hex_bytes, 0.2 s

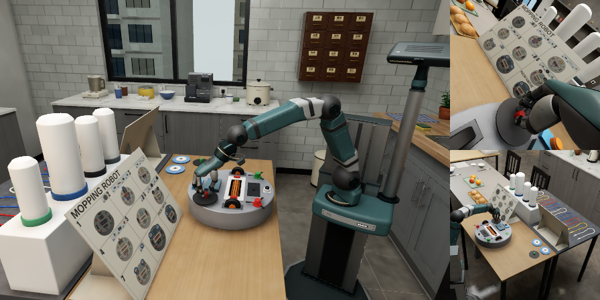R -60 524 895, -2 100 -2, -97 -3 -24, 7, tips 15 34 124, 25 56 126, 5 57 125. Base. Camera 1495, 1 37 93, 100 -2 0

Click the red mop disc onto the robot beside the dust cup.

7FF7FD85B800800800FFF80A85C7BF7F37C87DF7FF7CF7E4800800800
